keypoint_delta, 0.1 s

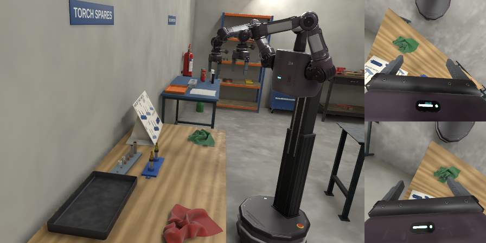R 253 329 2182, 0 100 0, 43 0 -90, 110. L 362 261 1816, 0 100 0, 43 0 -90, 110. Base. Camera 775, 2 32 95, 100 -7 0

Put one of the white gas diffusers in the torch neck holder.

R500500501 L500500501 B550532449
